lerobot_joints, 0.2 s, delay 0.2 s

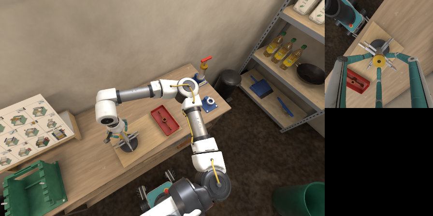R joints 105 22 -87 98 -82 95 -117, 467 35 179, 0 0 -100, 97 24 0, 52, tips 0 -32 200, 28 16 200, -28 17 200. Torso joints 266. Camera 132 -36 1001, 41 -23 -88, -48 -88 0
{"j1.pos": 104.7, "j2.pos": 21.8, "j3.pos": -87.2, "j4.pos": 98.5, "j5.pos": -81.6, "j6.pos": 94.9, "j7.pos": -116.8, "grip.pos": 30, "thumb_x.pos": 0.0, "thumb_y.pos": -32.4, "thumb_z.pos": 199.8, "index_x.pos": 27.8, "index_y.pos": 16.3, "index_z.pos": 199.7, "middle_x.pos": -27.8, "middle_y.pos": 16.6, "middle_z.pos": 199.6, "t1.pos": 265.6}

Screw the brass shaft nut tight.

{"j1.pos": 102.7, "j2.pos": 21.6, "j3.pos": -84.5, "j4.pos": 98.4, "j5.pos": -83.2, "j6.pos": 97.0, "j7.pos": -164.4, "grip.pos": 22, "thumb_x.pos": 0.0, "thumb_y.pos": -23.4, "thumb_z.pos": 199.8, "index_x.pos": 19.8, "index_y.pos": 11.3, "index_z.pos": 199.8, "middle_x.pos": -20.8, "middle_y.pos": 11.6, "middle_z.pos": 199.6, "t1.pos": 265.6}
